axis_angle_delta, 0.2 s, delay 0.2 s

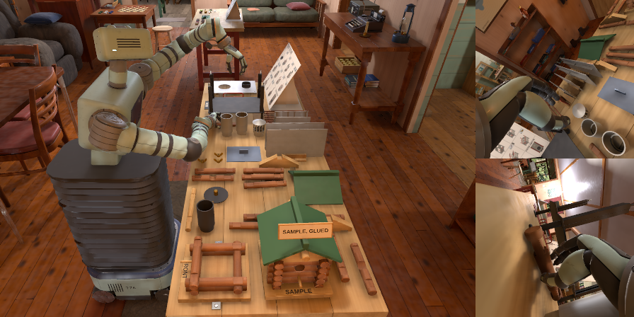R 453 323 21, 54 43 -72, -1 86 51, 27, tips 12 20 104, 18 60 105, 3 60 105. L 531 230 331, 0 0 -100, -96 26 0, 33, tips 13 -17 105, 18 -62 105, 4 -62 105. Base. Camera 515 -1144 836, 1 82 -58, 100 -2 0

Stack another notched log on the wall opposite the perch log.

right position: 0.0 0.0 -0.1; rotation: 0.04 0.99 -0.10 0.1; gripper: 2.0; thumb: 0.1 0.3 0.0; index: 0.0 -0.5 0.0; middle: 0.0 -0.5 0.0
left position: 0.0 0.0 0.0; rotation: 0.92 -0.38 -0.08 0.1; gripper: 3.3; thumb: 0.0 0.1 -0.1; index: 0.0 0.0 0.0; middle: 0.0 0.0 0.0
base: 0.0 0.0 0.0
